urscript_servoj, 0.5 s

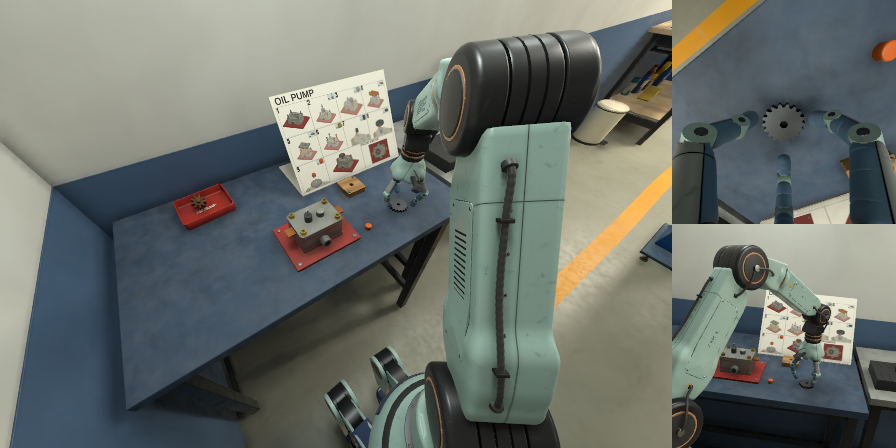R joints 37 22 94 9 55 -70, 403 -300 36, 0 0 -100, 87 49 1, 65, tips 0 -40 146, 35 20 146, -35 20 146. Torso joints 157. Camera 47 168 554, 55 -36 -76, -55 -84 0
servoj([0.6386, 0.3853, 1.6337, 0.1485, 0.9671, -1.2215])
rq_move(138)
set_thumb([0.000, -0.040, 0.146])
set_index([0.035, 0.020, 0.146])
set_middle([-0.035, 0.020, 0.146])
set_torso([0.157])

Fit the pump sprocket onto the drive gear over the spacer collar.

servoj([0.6338, 0.4169, 1.6537, 0.1534, 0.9164, -1.2292])
set_middle([-0.036, 0.021, 0.146])
